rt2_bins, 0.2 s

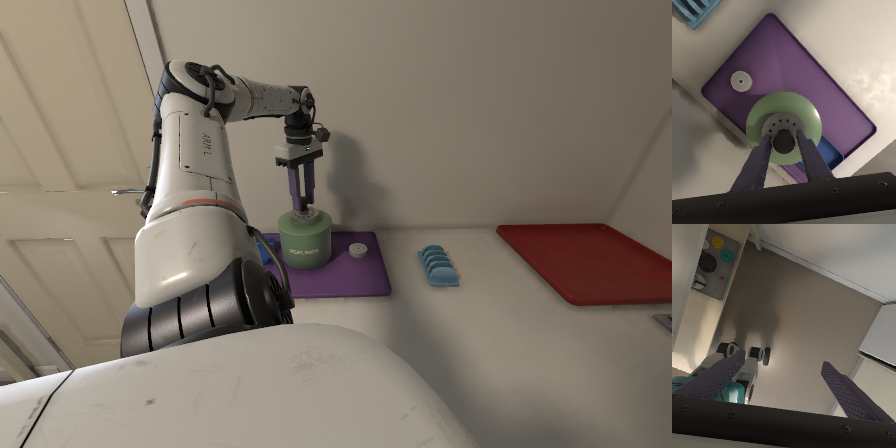R 372 -334 401, 0 0 -100, 0 -100 0, 128. L 204 766 185, 0 0 -100, -78 -63 0, 42. Base. Head 73 30. Camera 96 87 514, 25 83 -50, 96 -28 0

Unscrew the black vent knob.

0 128 128 128 128 128 128 0 128 128 128 129 128 42 171 128 128 128 128 128
